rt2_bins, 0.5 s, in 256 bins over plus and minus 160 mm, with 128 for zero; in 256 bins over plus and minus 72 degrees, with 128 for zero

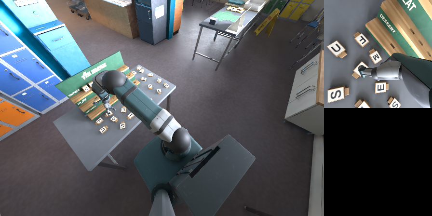R 596 160 70, -57 -19 -80, 76 25 -60, 0, tips 66 34 113, 21 42 63, 4 52 123. Base. Head -38 58. Camera -6 130 828, 42 -33 -84, -62 -79 0

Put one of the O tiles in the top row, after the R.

0 140 134 118 128 128 128 255 128 128 128 128 128 128 128 128 128 128 128 128 128 128
